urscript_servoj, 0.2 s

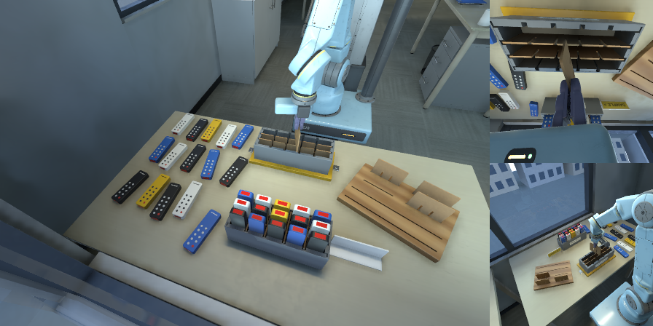R joints 17 12 9 122 -16 53 -35, 438 -60 175, 1 0 -100, -25 97 0, 2. Torso joints 466. Base. Camera 999 -17 624, -61 -26 -75, -33 94 -5
servoj([0.3007, 0.2157, 0.1608, 2.1314, -0.2843, 0.9237, -0.6131])
rq_move(249)
set_torso([0.466])
set_base([0.000, 0.000, 0.0000])

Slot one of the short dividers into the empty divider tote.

servoj([0.3767, 0.2232, 0.0933, 2.1235, -0.2656, 0.9220, -0.6017])
rq_move(255)
